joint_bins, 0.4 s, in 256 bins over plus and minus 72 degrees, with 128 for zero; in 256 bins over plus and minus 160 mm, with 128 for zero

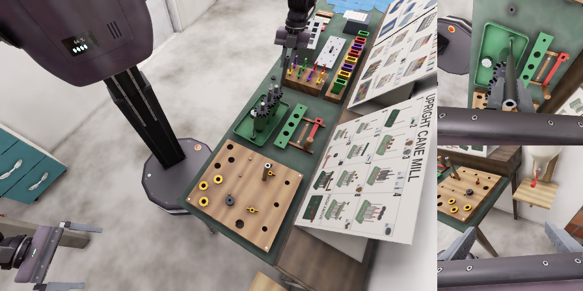R joints 49 87 -88 106 -10 23 55, 462 -283 213, 47 67 -57, 82 -57 0, 110. L joints 70 120 -97 107 -58 15 -155, 225 545 221, 14 -18 -97, 80 60 0, 17. Torso joints 829. Base. Camera 680 18 766, -47 20 -86, 53 84 -9

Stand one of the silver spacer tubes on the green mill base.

128 128 128 128 128 128 128 255 129 118 111 120 144 125 128 19 127 128 128 128
